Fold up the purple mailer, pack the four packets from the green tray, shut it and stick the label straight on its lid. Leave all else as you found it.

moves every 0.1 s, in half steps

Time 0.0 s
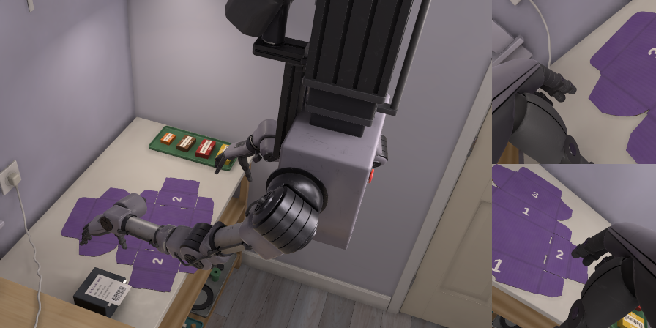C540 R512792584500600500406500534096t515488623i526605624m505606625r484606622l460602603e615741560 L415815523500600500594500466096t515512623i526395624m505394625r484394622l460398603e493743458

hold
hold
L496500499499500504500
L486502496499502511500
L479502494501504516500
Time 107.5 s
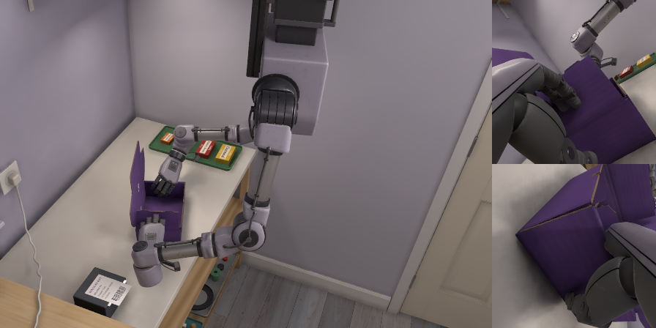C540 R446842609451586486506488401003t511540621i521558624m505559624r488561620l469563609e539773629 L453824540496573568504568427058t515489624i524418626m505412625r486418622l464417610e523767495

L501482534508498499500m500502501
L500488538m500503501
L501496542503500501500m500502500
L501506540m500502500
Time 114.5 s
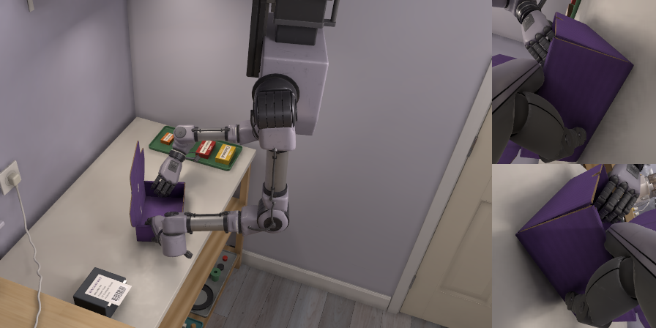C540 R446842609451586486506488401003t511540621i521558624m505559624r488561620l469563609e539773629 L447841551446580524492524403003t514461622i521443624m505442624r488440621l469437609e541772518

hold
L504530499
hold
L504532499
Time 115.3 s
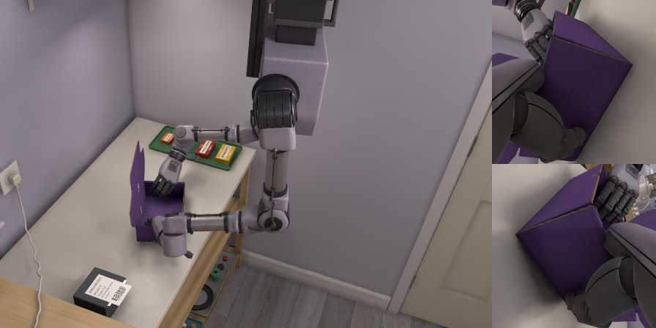C540 R446842609451586486506488401003t511540621i521558624m505559624r488561620l469563609e539773629 L447841551446581524493524403003t514461622i521443624m505442624r488440621l468436610e542773518

R509516495t500499500i500500501m500499500r500501500l500501500 L504518505489498493500
R509514495i500501500m500501500 L505512509486496490500
R508510497 L506508511485494488500
R508506499t500502499i500503500m500502500r500502500l500502500 L507512508490496491500t506470484l500504499
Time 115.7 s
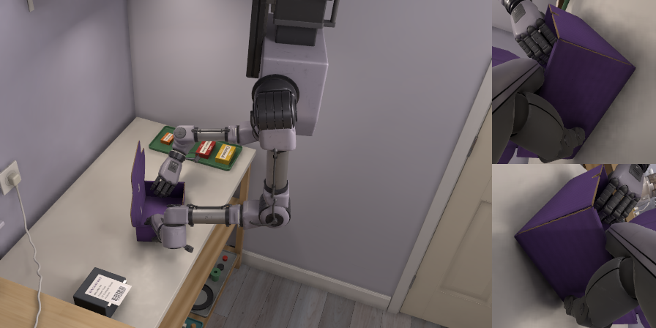C540 R446842608451586486506488401007t511536622i521557624m505560624r488562620l468563609e539773628 L447841551450585514497514401003t513460622i521443624m505441624r488440621l469438610e543773525

R508502499501498497500t501501499i500504501m500503500r500502500 L506518506496498493500
R508500499t501497500i501509501m500506500r499506500l499505500 L508522506
R506496500t503490502i501514501m500509501r499509501l498507500 L508526506
R511486501t505488502i501510500r499507501 L508528506
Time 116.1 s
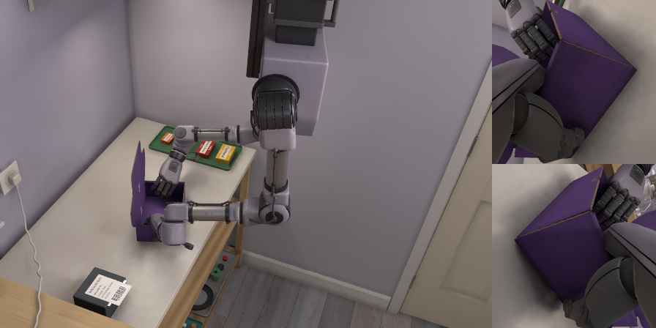C540 R447842608452587486507488401015t511534622i522563625m505564624r488566620l468567609e539773628 L447842552451586511498512401003t512460622i521443624m505442624r488440621l469439609e543773526

R517474501498498501500t504490502i500505500r500503501
R523466501t502496501
R524460502497498499500
R528452503496498499500
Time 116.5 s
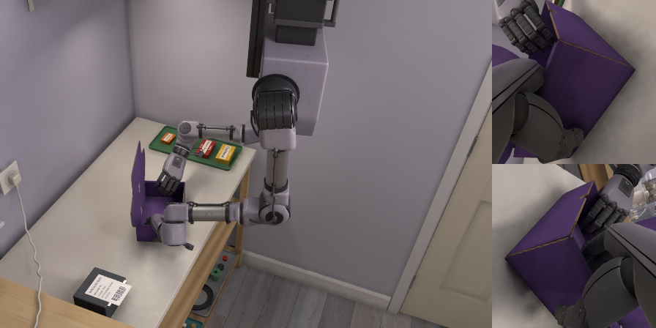C540 R451835607453587485508487401032t515523624i523571625m505570625r487571622l467572609e545773627 L447842551451586511498512401003t512460622i521443624m505441624r488440621l469439609e543773526

R530448507496498499500
R534444507496498499500
R528440508493498498500t500497500i500502500m500503500r500503500l500502500
R499422517482502496500t500494500i501505500m500507500r499506500l499506500
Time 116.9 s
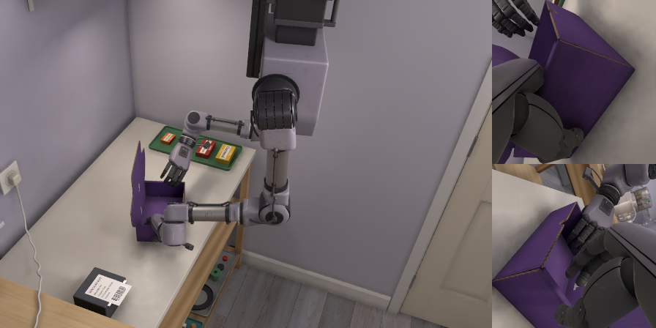C540 R457823608453586481509483402033t515523624i523571625m505570625r487571622l467572609e552772628 L447842551451586512498512401003t512460622i521443624m505441624r488440621l469439609e543773526

R467402526467508490500t500491500i501509500m500510500r499509500l498508500
R448394539458510481500t500490500i501509500m500510500r499509500l498507500
R441400545452510472500l499506500
R438416555451512462500
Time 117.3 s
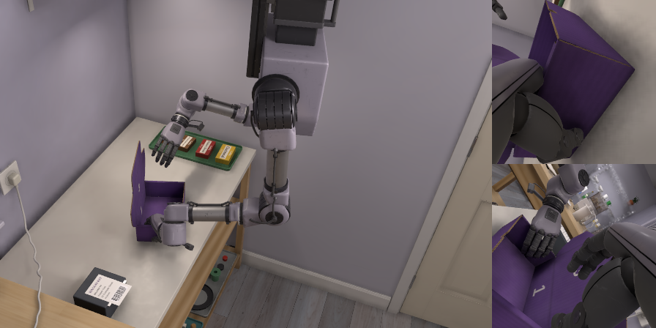C540 R449803613462583461499457410054t515512624i524581625m505582625r486582622l465581609e545772649 L447842551451586511498512401003t511460622i521443624m505441624r488440621l469438609e543773526

R437434557452514453500
R440458554459514446500
R444476548464514443500
R448496541469514441500
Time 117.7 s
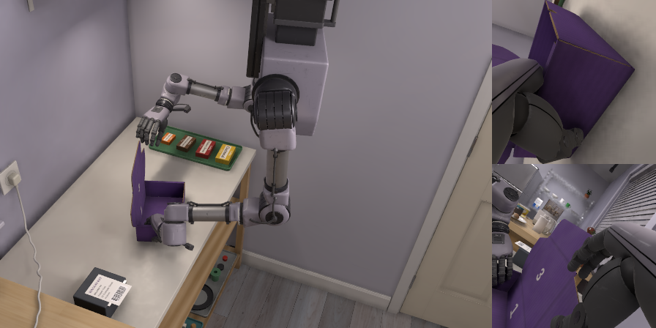C540 R437792623487577438471437428056t515511624i524582625m505583625r486582622l464583609e528767666 L447842551451586511498512401003t511460622i521443624m505441624r488440621l469439609e543773526

R452510533474516441500
R452520527478518440500
R456528521480518439500
R456536515481520437500
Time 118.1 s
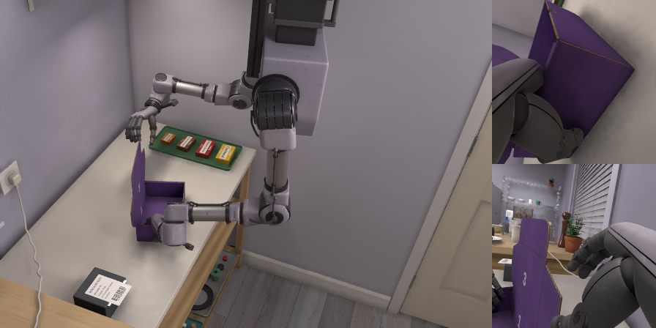C540 R428795628510565425437446444056t515511624i524582625m505583625r486582622l464583609e515764666 L447842551451586511498512401003t511460622i521443624m505441624r488440621l469439609e543773526

R458542508483522438500
R458548501485524437500
R459550497487526437500
R460554493490526438500
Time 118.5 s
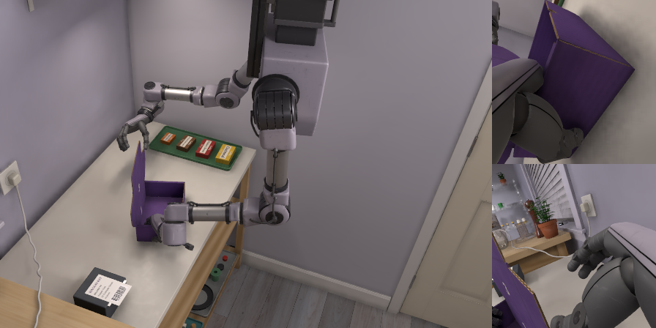C540 R420804627523547415411475462056t515511624i524582625m505583625r486582622l464583609e503761662 L447842551451586511498512401003t511460621i521443624m505441624r488440621l469438609e543773526

R465552489492524446500
R477536493496518463500
hold
hold
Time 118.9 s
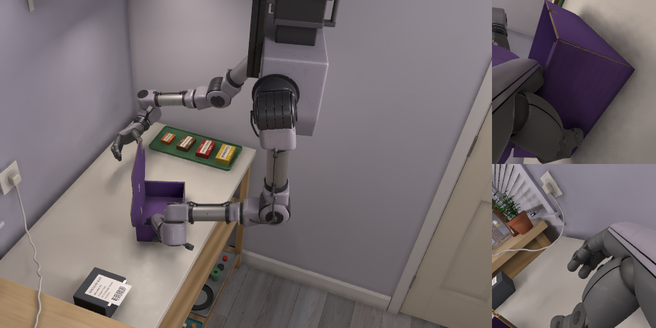C540 R415811625524536410403499474056t515511624i524582625m505583625r486582622l464583609e496758658 L447842551451586511498512401003t511460621i521443624m505441624r488440621l469439609e543773526

hold
hold
hold
R499500504
R498500507
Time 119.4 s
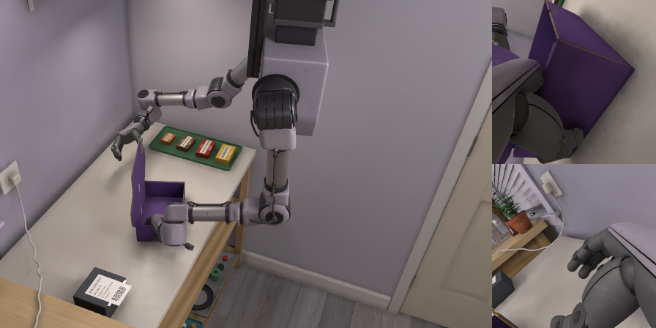C540 R415811625523537410403498474056t515511624i524582625m505583625r486582622l464583609e497758658 L447842551451586511498512401003t511460621i521443624m505441624r488440621l469438609e543773526

hold
R502500506
hold
hold
R507500489499502498500 L507526508
